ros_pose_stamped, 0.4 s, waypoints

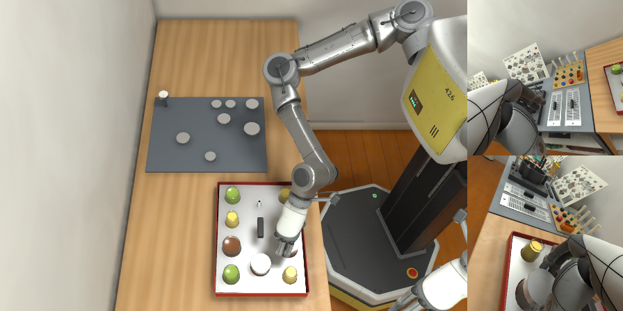R 536 165 81, -1 0 -100, 69 73 0, 52, tips 13 16 134, 26 84 135, 7 84 135, -11 47 60. L 384 449 362, 0 0 -100, -95 -30 0, 104, tips 9 10 133, 25 -112 135, 6 -113 135, -11 -113 131. Base. Camera 809 595 1268, -13 -54 -83, -97 24 0
right_pose: {position: {x: 0.5364, y: 0.1647, z: 0.0812}, orientation: {x: -0.371, y: -0.929, z: 0.001, w: 0.002}}
right_gripper: {position: 0.0524}
right_thumb: {thumb_x: 0.0129, thumb_y: 0.0156, thumb_z: 0.1337}
right_index: {index_x: 0.0258, index_y: 0.0841, index_z: 0.1353}
right_middle: {middle_x: 0.0069, middle_y: 0.0842, middle_z: 0.1352}
right_ring: {ring_x: -0.0108, ring_y: 0.0468, ring_z: 0.0604}
left_pose: {position: {x: 0.3840, y: 0.4489, z: 0.3618}, orientation: {x: 0.805, y: -0.593, z: 0.000, w: 0.002}}
left_gripper: {position: 0.1037}
left_thumb: {thumb_x: 0.0088, thumb_y: 0.0099, thumb_z: 0.1331}
left_index: {index_x: 0.0249, index_y: -0.1125, index_z: 0.1348}
left_middle: {middle_x: 0.0065, middle_y: -0.1126, middle_z: 0.1353}
left_ring: {ring_x: -0.0114, ring_y: -0.1132, ring_z: 0.1313}
base: {forward: 0.0000, left: 0.0000, turn_left: 0.000}

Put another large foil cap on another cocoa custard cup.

right_pose: {position: {x: 0.5362, y: 0.1654, z: 0.0686}, orientation: {x: -0.371, y: -0.929, z: 0.001, w: 0.002}}
right_gripper: {position: 0.0374}
right_thumb: {thumb_x: 0.0128, thumb_y: 0.0296, thumb_z: 0.1320}
right_index: {index_x: 0.0249, index_y: 0.0768, index_z: 0.1345}
right_middle: {middle_x: 0.0068, middle_y: 0.0769, middle_z: 0.1333}
right_ring: {ring_x: -0.0108, ring_y: 0.0469, ring_z: 0.0604}
left_pose: {position: {x: 0.3839, y: 0.4491, z: 0.3617}, orientation: {x: 0.805, y: -0.593, z: 0.000, w: 0.002}}
